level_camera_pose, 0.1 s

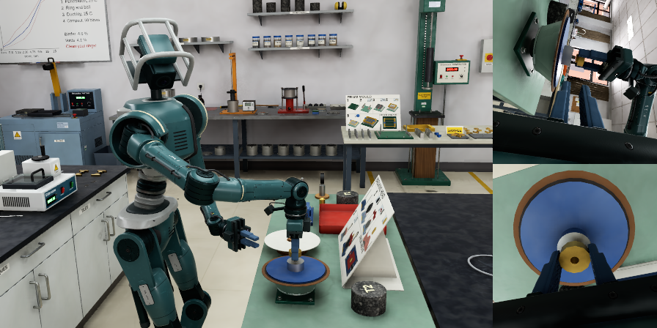R 132 660 1436, -1 100 1, 16 -1 99, 38. L 7 676 1567, 66 0 -75, 0 -100 0, 15. Base. Camera 1564, -1 25 97, 100 3 0
R533665609499600501516499599038 L502669642566500425500400500015 B500500500

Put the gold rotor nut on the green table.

R533659610500600501520499598000
